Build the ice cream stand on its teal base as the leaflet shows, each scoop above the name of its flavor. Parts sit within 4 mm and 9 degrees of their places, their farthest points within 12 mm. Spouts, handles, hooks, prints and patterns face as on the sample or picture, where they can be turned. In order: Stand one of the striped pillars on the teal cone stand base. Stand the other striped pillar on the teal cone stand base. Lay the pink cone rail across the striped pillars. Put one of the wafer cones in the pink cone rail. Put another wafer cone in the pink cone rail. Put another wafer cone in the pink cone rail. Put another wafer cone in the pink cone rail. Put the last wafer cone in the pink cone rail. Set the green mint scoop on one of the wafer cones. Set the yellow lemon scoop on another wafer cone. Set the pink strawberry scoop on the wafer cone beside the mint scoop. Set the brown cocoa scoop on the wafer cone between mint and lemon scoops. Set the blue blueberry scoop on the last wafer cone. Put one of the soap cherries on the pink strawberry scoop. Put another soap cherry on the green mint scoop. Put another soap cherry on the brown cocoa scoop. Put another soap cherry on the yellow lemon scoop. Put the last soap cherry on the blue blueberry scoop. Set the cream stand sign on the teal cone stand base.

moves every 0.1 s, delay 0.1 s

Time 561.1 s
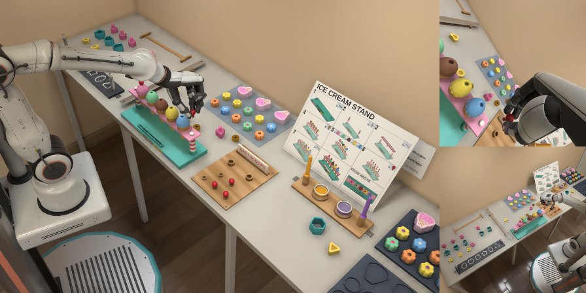C545 R470742541528595484559496581013t521547677i534581678m509581678r486559584l469558576e357645467

R471498531501504499500
R469498534501504499500
R465498538501505499500
R464498539501505499500
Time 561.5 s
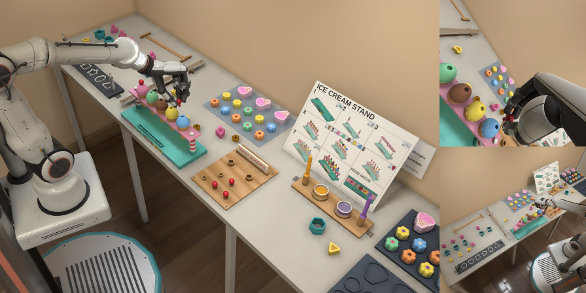C545 R456741555529594483564494577013t521547677i534581678m509581678r486559584l469558576e357646463

R463498539502505499500
R464499539501505499500
R464501539501505499500t502506498r500500499
R465505538501505499500
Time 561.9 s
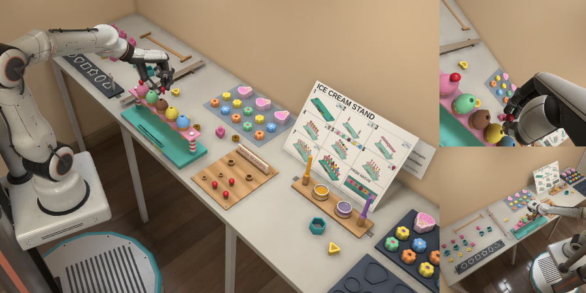C545 R440740573531593481570491571013t521547677i534581678m509581678r486559584l469558576e363645467

R468509535501505499500
R477513525
R487515513500501500500
R495510503
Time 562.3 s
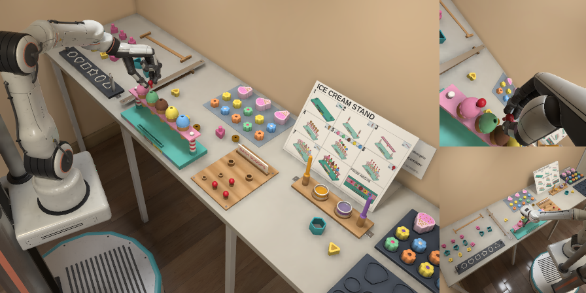C545 R428745586532593480574489566013t522547676i534581678m509581678r486559584l469558576e367645479

R499503500
R500499499501500501500
hold
hold
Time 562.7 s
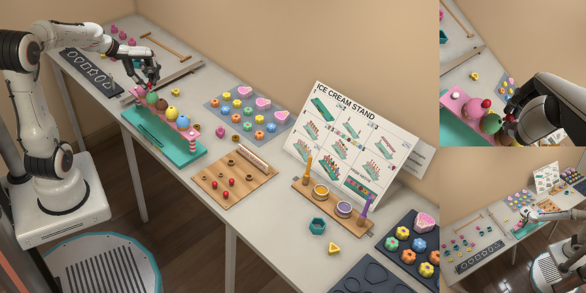C545 R427746587531593480574489566013t522547676i534581678m509581678r486559584l469558576e368645482

R502501498499500504500
R504503497499500507500
R504504498500500506500
R501503498
